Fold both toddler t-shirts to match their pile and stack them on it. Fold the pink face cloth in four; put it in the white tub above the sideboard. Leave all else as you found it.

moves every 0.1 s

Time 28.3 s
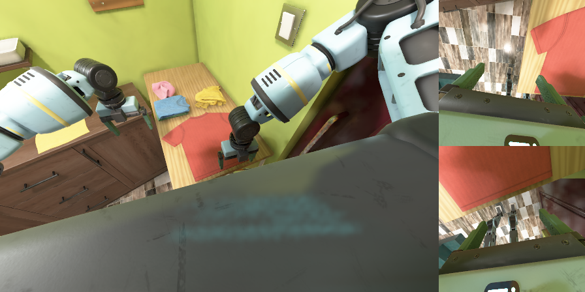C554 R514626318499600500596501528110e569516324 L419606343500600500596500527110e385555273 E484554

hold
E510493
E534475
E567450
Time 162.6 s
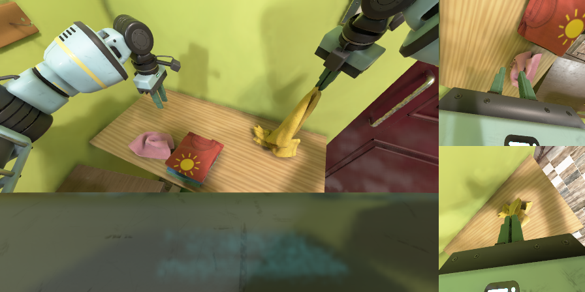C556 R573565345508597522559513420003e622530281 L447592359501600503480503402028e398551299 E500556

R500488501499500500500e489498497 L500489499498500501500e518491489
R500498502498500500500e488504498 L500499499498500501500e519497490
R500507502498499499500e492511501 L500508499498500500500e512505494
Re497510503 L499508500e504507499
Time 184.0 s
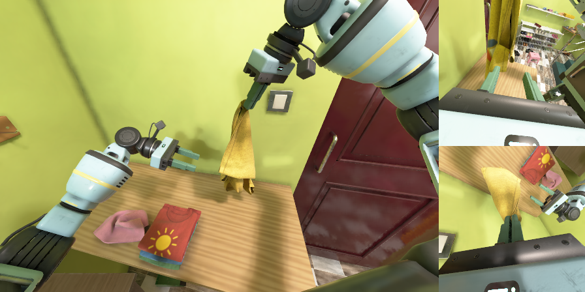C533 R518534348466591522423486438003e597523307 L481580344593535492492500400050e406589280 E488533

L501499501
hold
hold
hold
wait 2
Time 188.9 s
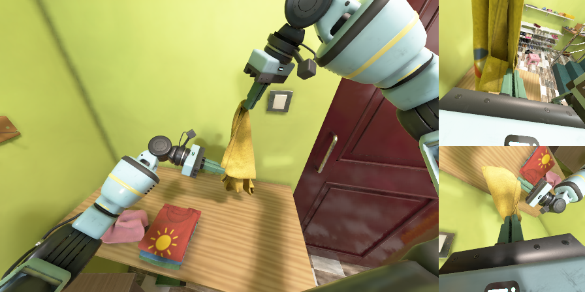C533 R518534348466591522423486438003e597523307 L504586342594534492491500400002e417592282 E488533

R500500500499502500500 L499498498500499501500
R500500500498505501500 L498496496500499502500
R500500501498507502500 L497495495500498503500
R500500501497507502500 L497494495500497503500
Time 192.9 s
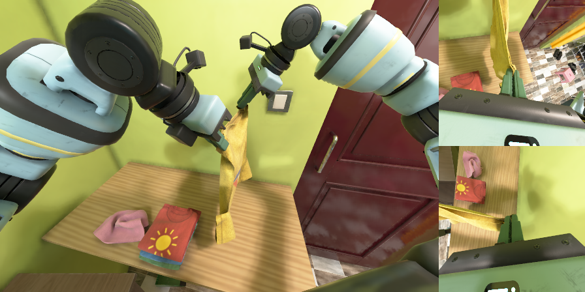C533 R515537362452582531497463593003e600525306 L502544314547579539576486436002e412544290 E488533

R500502503495510505500 L502493499499494501500
R500501503495510505500 L502493499498495501500
R499503503495510505500 L501495499498495500500
R499501503496509505500 L501495500499495500500
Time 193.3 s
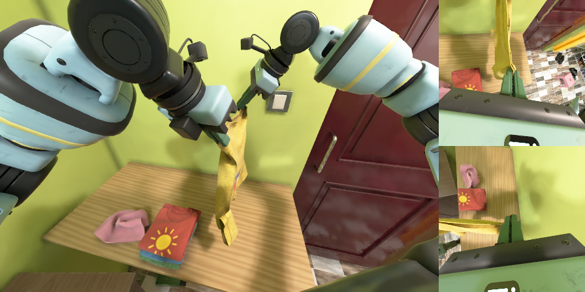C533 R514538363450580532514470595003e601525306 L502541314543581541581486443002e414540291 E488533

R499501503496508505500 L501494500499495500500
R500501502496508504500 L501495499498495501500
R500502502497507504500 L501496499499496501500
R499501502498506503500 L501496500499496500500
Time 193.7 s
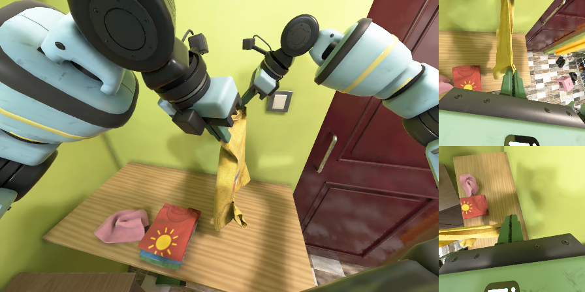C533 R514538364449579534527477594003e601526306 L503539313539582542585486449002e416537291 E488533

R499501501498504502500
hold
hold
hold
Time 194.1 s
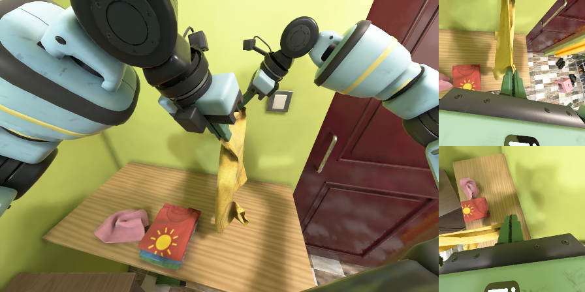C533 R514539365449579534530479593003e601526306 L503539314539582543586485451002e417536291 E488533

hold
hold
hold
hold
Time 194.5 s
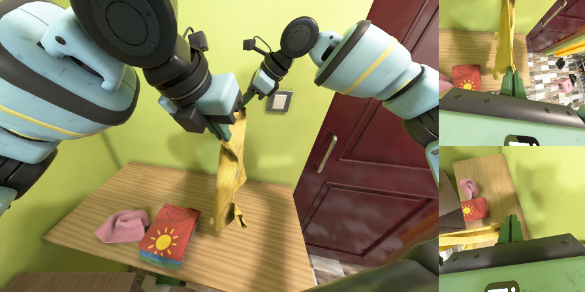C533 R514539365449579534530479593003e601526306 L503539314539582543586485451002e417536291 E488533

hold
hold
hold
hold
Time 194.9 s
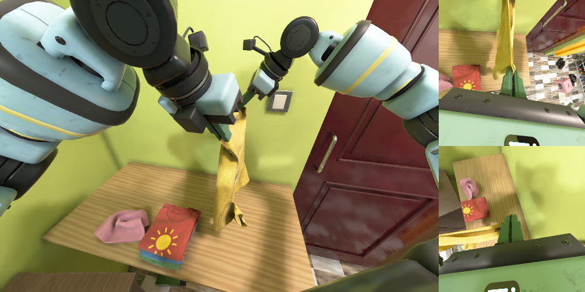C533 R514539365449579534530479593003e601526306 L503539314539582543586485451002e417536291 E488533

hold
hold
hold
hold
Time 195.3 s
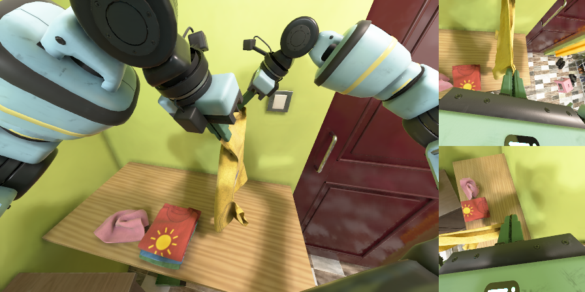C533 R514539365449579534530479593003e601526306 L503539314539582543586485451002e417536291 E488533

hold
hold
hold
hold
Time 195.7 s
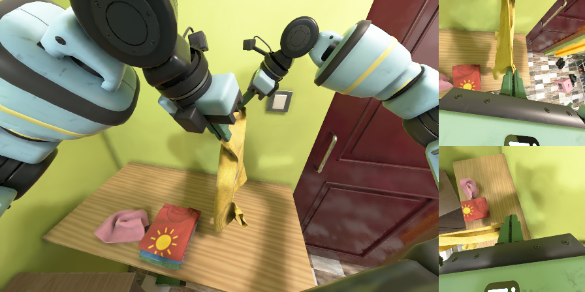C533 R514539365449579534530479593003e601526306 L503539314539582543586485451002e417536291 E488533

hold
hold
hold
hold
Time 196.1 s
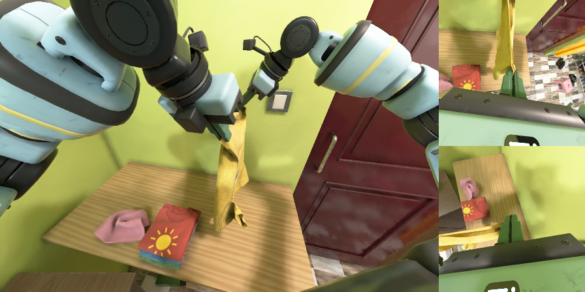C533 R514539365449579534530479593003e601526306 L503539314539582543586485451002e417536291 E488533

hold
hold
hold
hold
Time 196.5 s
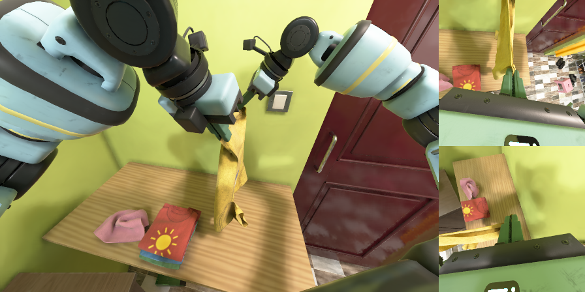C533 R514539365449579534530479593003e601526306 L503539314539582543586485451002e417536291 E488533

hold
hold
R499501501500501501500 L498500500498499501500
R497501502500502502500 L496501500496498502500
R496502502499502503500 L496502500495498503500e500493499
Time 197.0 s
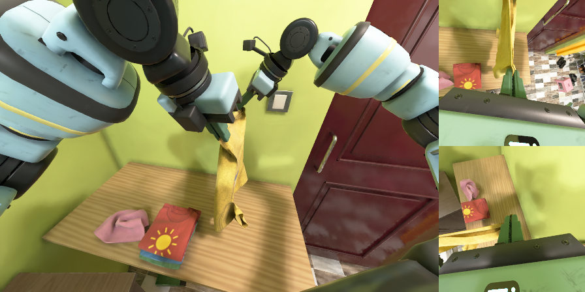C533 R513539365448578535532479593003e601526306 L502539314537584541587485452002e417536291 E488533

R495502501499502504500 L495502501494498503500e499490498
R494502501500503505500 L494502501493497503500e498490498
R494502502500503505500 L494502500492497503500e498489497
R494503502499503505500 L493503500492497504500e498487496
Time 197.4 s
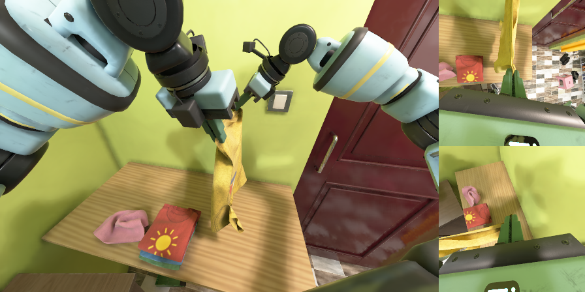C533 R511540365444575536536482592003e602528306 L500540313532589533589484457002e417531289 E488533

R494502502499504505500 L493503501492497504500e497485495
R493503502499504505500e501500499 L492503501491497504500e499489496
R493504503499504505500 L492502501491497504500e500490496
R493502503499504506500 L492502500491496504500e500488495
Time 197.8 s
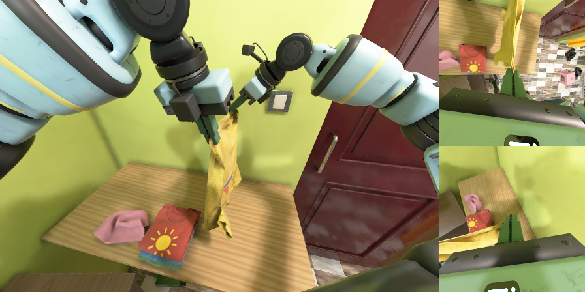C533 R508541366441571538541486590003e602528306 L497541314526594524591484462002e416526288 E488533

R493505502499503506500 L492504501491496504500e501491497
R492504502500503506500 L492504501491497504500e502491497
R492503503499504506500 L493503501491497504500e502488496
R493502502499504505500 L493502500491496504500e502486495
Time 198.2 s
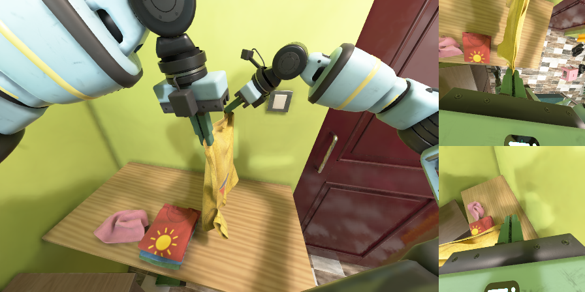C533 R505542368437566541548492587003e602530307 L493542314518598510594486469002e417521286 E488533

R493504502499503505500 L492503500491496504500e502487495
R493502502500503505500 L493502500492497504500e503489496
R495502502500503505500 L494502501492498503500e504493498
R495503502499503504500 L494503501493498503500e504495499
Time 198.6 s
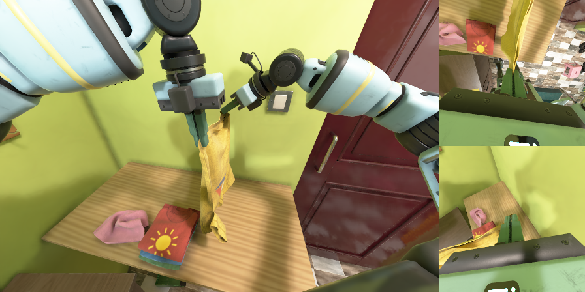C533 R502544368434562543552496585003e603532307 L490544314513599498596487475002e418517284 E488533

R495502502499503504500 L495502500494497503500e504495498
R495502501499503503500 L495502500494498503500e504495498
R496502501500502503500 L496502500495498502500e504495498
R498502501
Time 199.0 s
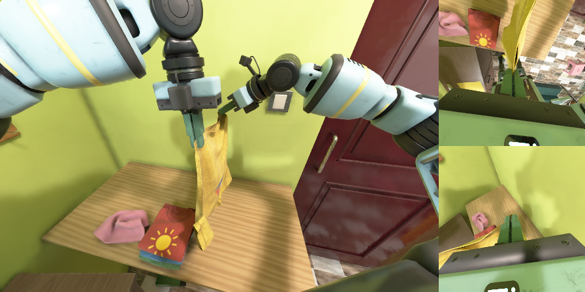C533 R500545369433559545555499583003e602533308 L488545315509599490597489480002e420515284 E488533

L499499500
L499501501500500501500
hold
hold
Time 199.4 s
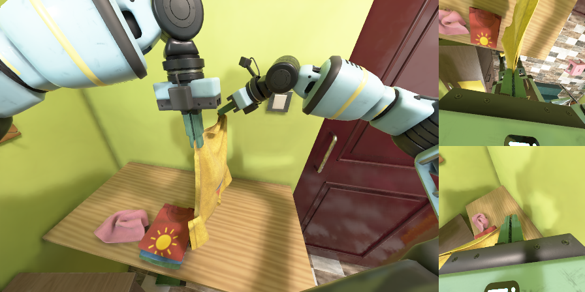C533 R500545369433558545556499583003e602533308 L488545315508599490597490480002e420515284 E488533

hold
hold
R498500500 L499500499 B500500499
R496500500 L497500500500499500500 B500499497
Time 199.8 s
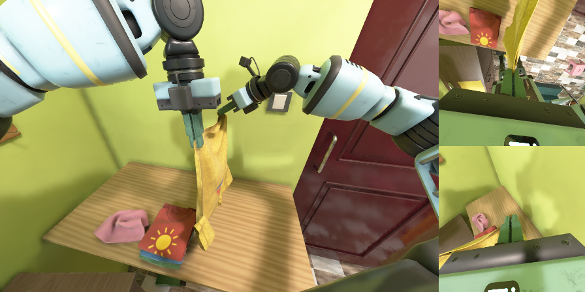C533 R499545369433558545556499583003e602533308 L488545315508599490597490480002e420515284 E488533

R493500500499499500500 L496500500 B499499495
R491500501 L494500500500498500500 B499499493
R489500500500498500500 L492500499500498500500 B499498491
R486500500501498500500 L490499499500498500500 B499497489
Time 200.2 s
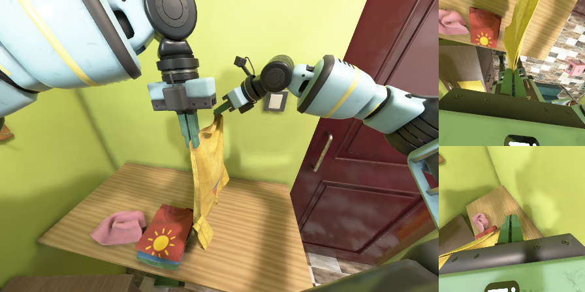C533 R496545370432559544554500584003e599533309 L485545315508599490598490482002e417515283 E488533

R484500501500498500500 L489500499499497500500 B499497487
R482500500500497500500 L488500499500497500500 B499497485
R480500500500497500500 L486500499500496500500 B498497483
R477500499500496501500 L484500498500496500500 B498497482
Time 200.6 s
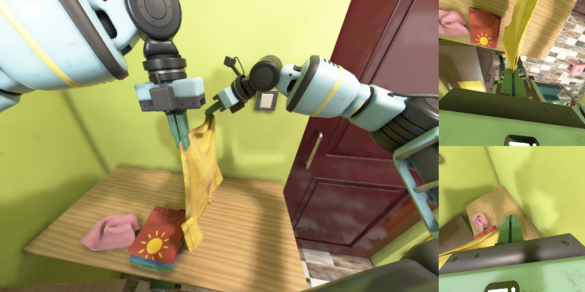C533 R488545370430559541550500586003e593532312 L480545314509599490599490487002e412516282 E488533

R476499499500496501500 L484500498500496500500 B498496481
R475500499500496500500 L483500498500496500500 B498496479
R475501499500496500500e479496506 L482500498500496500500 B498496478
R473500498500496500500 L481499497500496500500 B498495478
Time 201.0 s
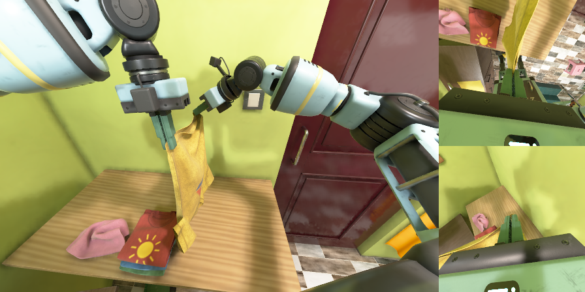C533 R477545369427558536545500590003e584532315 L472545313510599491599490492002e405517280 E488533

R471499497500496500500 L480499496500495500500e483498491 B497495477
R471499496500496500500 L481500495500495500500 B497495477
R472500495500495500500 L480500495499495500500 B498495476
R471499495500495500500 L480499495500495500500 B498495476
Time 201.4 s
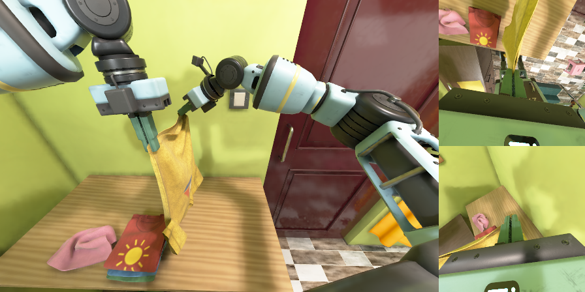C533 R465544367425558531538500592003e574532318 L464544311511599491599489499002e398516276 E488533

R471501496500496500500 L480500496500495501500 B497495476
R471500495500496500500e475499501 L481501495500495501500 B497495476
R473498494500495501500e475498500 L482500493500495500500 B498495477
R473499494500495501500 L482499494500495500500 B498496477
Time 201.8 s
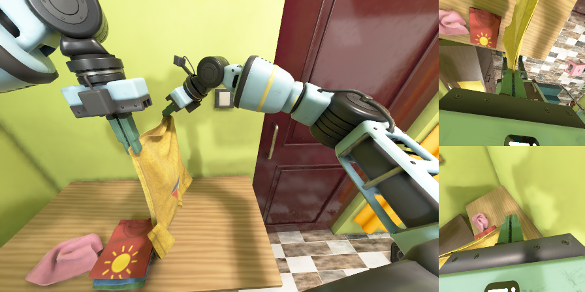C533 R452544365423558526531500595003e562532319 L456545309511599493599490507002e391517271 E488533

R474501494500496500500 L482501495499496500500 B498496478
R475501494500497500500 L482501495499496500500 B498496479
R477499493500497500500 L484499494500496500500 B498496481
R479499493500496500500 L487499494500496500500 B498496482
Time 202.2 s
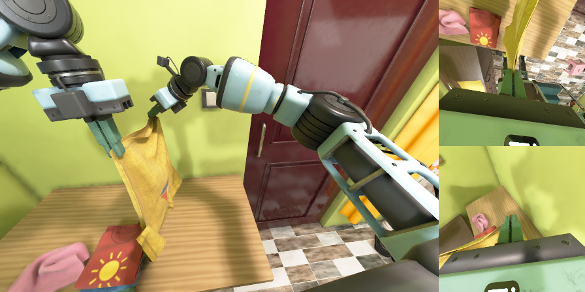C533 R442545362422558521526500597003e552533318 L448545307511599493599490513002e385519267 E488533

R481500494500497500500 L488500494500496500500 B498496483
R483501495500497500500 L488500495500497500500 B498497485
R485500496 L489500496500497500500 B499498487
R486499496500498500500 L491500497 B499498488
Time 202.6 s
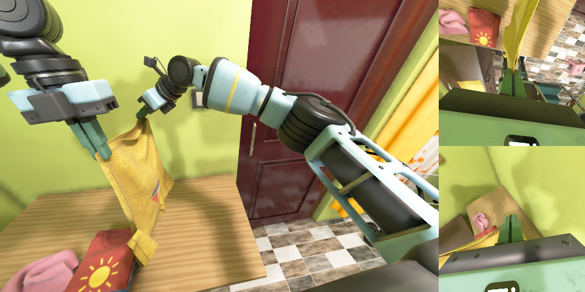C533 R434545360421559517521500598003e544534317 L443545305512599493598489518002e381520264 E488533

R489499496 L493500497500498500500 B499498490
R493500497500499500500 L495500498 B499498493
R495500498 L497500498 B500499495
R496500499500499500500 L497500499500499500500
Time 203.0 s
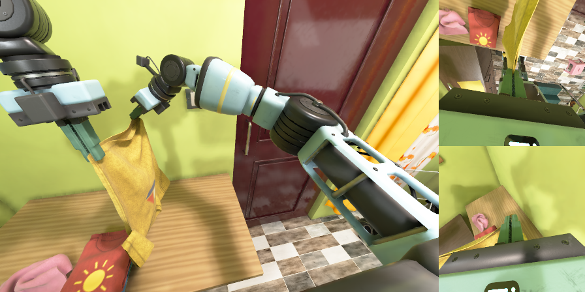C533 R430545359420559516519500598003e540534317 L441545304512599494598489519002e379521262 E488533

hold
hold
hold
hold
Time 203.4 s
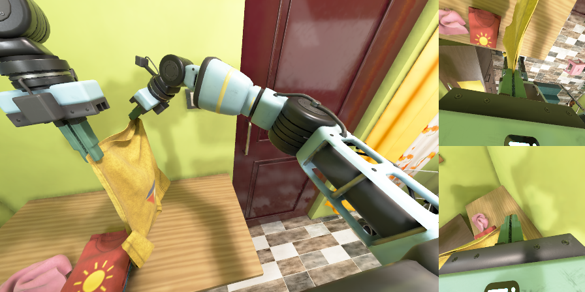C533 R430545358420559515519500598003e540534316 L440545304512599494597489520002e379521262 E488533

hold
hold
hold
hold
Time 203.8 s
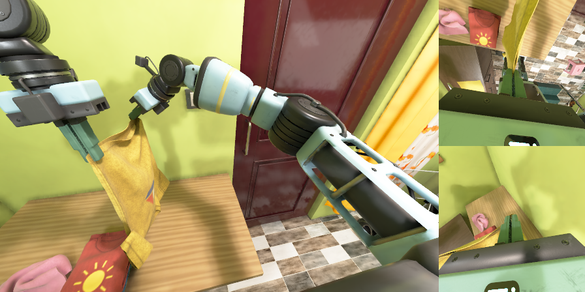C533 R430545358420559515519500598003e540534316 L440545304512599494597489520002e379521262 E488533

hold
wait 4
R495501499 L496502498
R491503498500501501500 L491503497501500500500e493498490
R488506498 L489505496e491497487
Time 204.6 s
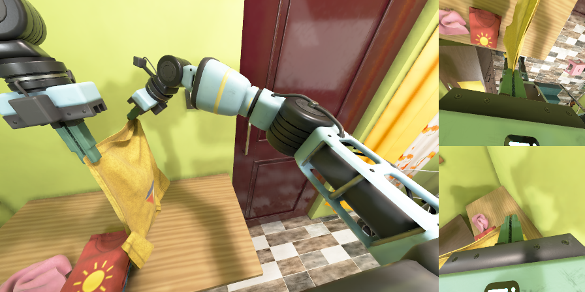C533 R428545358420558515519500598003e538534316 L439546303512599494597489520002e377521260 E488533

R488507499501501502500 L489506496501500500500e491499488
R489509499501502502500 L490508496501500501500e492503491
R491509499 L491508497
R492509499500501502500 L493509498
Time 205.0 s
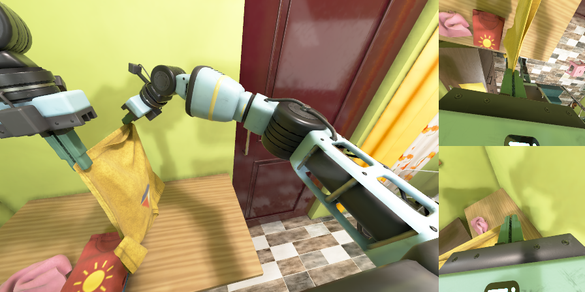C533 R423549357419556518521499598003e536536315 L434549302511599496598490519002e374521256 E488533

R494512500500501502500 L493512498501499500500
R496513500 L496513499
R499513500 L498512499
R501516501 L500514500500500501500
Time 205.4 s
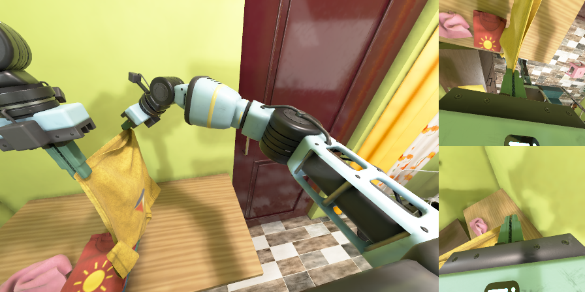C533 R421554357418555518522500598003e536540316 L432554301511599497597490520002e372524254 E488533

R502518501500499500500 L502516500
R503519501500498499500 L503518501500500501500
R504518501499498499500 L503518501500500501500
R505517501499498498500 L504517501
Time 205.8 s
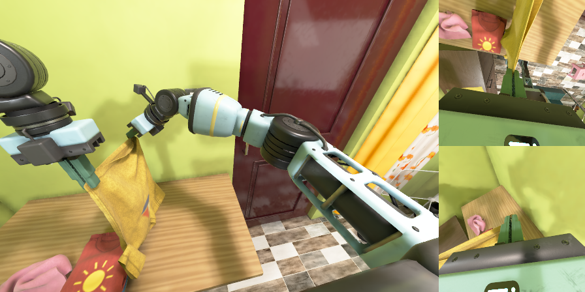C533 R423562358418556516519500598003e537544317 L433561301510599497598491520002e371527255 E488533

R507516501500498498500 L506516501500500501500
R509515502500497498500 L509515501
R512514502499497498500e509505503 L512515502500500501500e505500508
R514513502499497498500 L514514503500500501500
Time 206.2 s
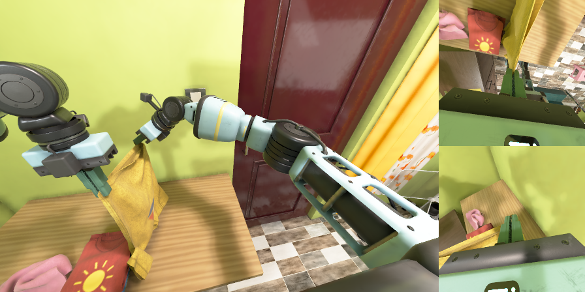C533 R426569359420558513516500599003e540548318 L437568302509600497598492519002e372529258 E488533

R515513503500497498500 L515514503500500501500
R516513504500497498500 L517514503500500501500
R516513503499497498500 L517514503
R516513503499497498500 L516514503500500501500
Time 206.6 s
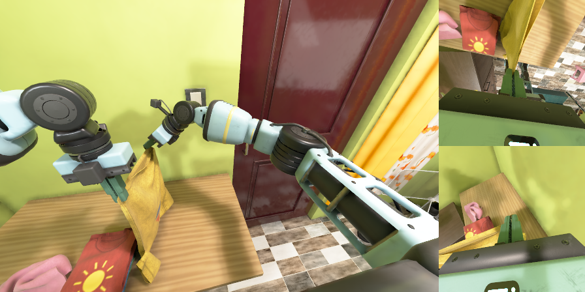C533 R433574360421560509511500599003e545551320 L444574303507600496598494519002e376530263 E488533

R516514503499497498500 L515514504
R515514503500497498500 L515513503499500501500
R515515502500497498500 L515514503499500502500
R515514503500497498500 L515514503
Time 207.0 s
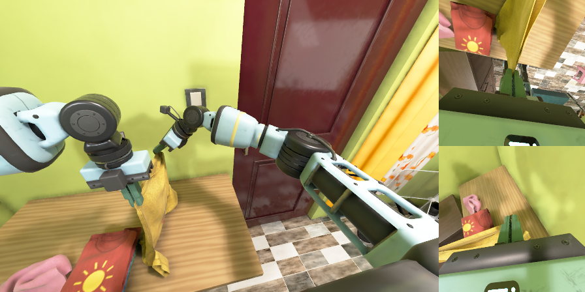C533 R440580361422563505507500600003e550555320 L451580305505600495598496519002e381531269 E488533

R515514503500497498500 L515513503500500501500
R516514503500498498500e511504501 L515513503500500501500
R516514503499498498500e511504501 L515514503500500501500
R515513503499497498500e510506500 L515513503500500501500
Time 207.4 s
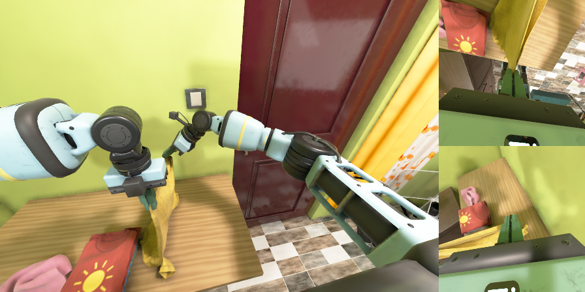C533 R447586363424565503503499600003e554557321 L457586306503600495598498519002e386533274 E488533

R515514503500497498500e509508500 L515513503500500501500
R515513503500497499500e510507500 L515513503500500501500
R515513503500497499500e509506499 L515513503500500501500
R515514502500498498500 L514513503500500501500
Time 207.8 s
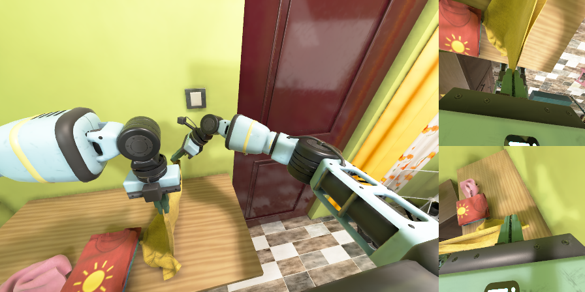C533 R453592364425566499499500600003e558560321 L464592307502600495598499519002e392535279 E488533

R514512502500498498500 L514512503
R514513502 L514513502
R514512503499498499500 L514513503
R514511503500498499500 L513512503
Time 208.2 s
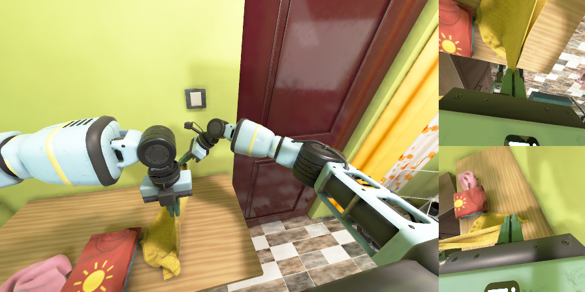C533 R459598365427568497496500600003e562563320 L470598308501600495598500519002e397537283 E488533

R513512503500498499500 L513512502
R512512502500498499500 L513511502
R512511502 L513511503
R512511502500499499500 L512511503
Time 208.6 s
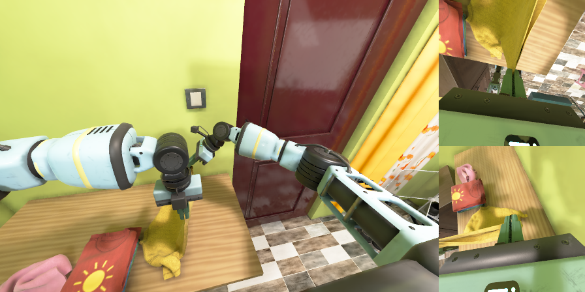C533 R465603366428569496494500600003e565566320 L476603310501600495598500519002e402540286 E488533

R512510502500498499500 L511510502
R511509502500498499500 L511509502
R510509502500498499500 L511509502
R509509502 L510509502
